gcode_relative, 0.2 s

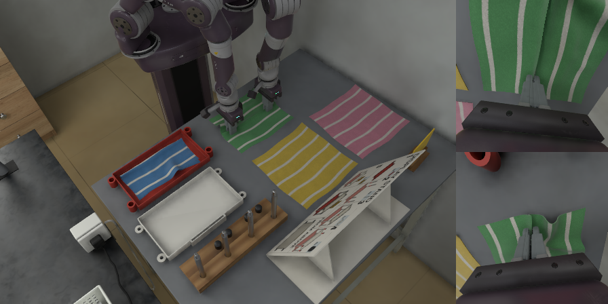R 296 -20 13, 0 0 -100, -100 -7 0, 7. L 284 149 13, 1 0 -100, -100 -9 -1, 2. Base. Camera 1123 -462 1122, -54 27 -80, 54 84 -8

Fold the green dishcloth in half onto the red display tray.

T1 G91 G1 X0.0 Y0.0 Z0.0 A0.0 B0.0 C0.0 S6.2
T2 G91 G1 X0.0 Y0.0 Z0.0 A0.0 B0.0 C0.0 S0.0
